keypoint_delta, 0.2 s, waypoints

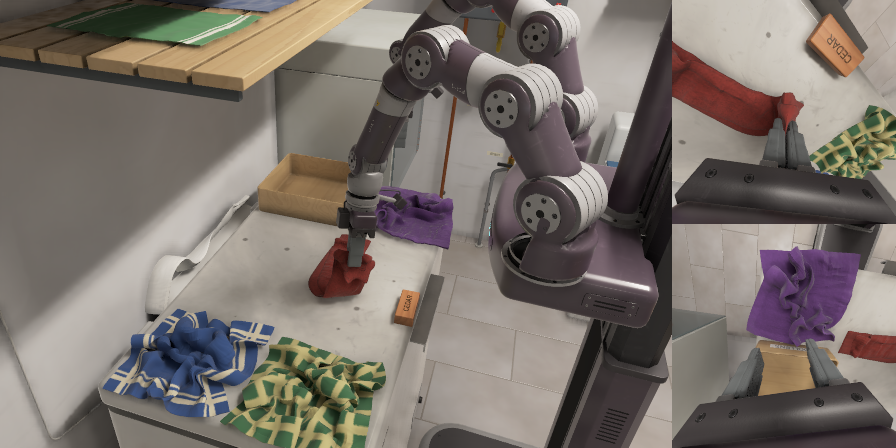R 179 603 1357, 0 100 -1, 1 -1 -100, 60. L 54 713 963, -9 98 -16, 17 -14 -98, 7. Base. Camera 812, 1 54 84, 100 -2 0

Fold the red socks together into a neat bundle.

R500500500 L499495526493499499498499491 B500500500
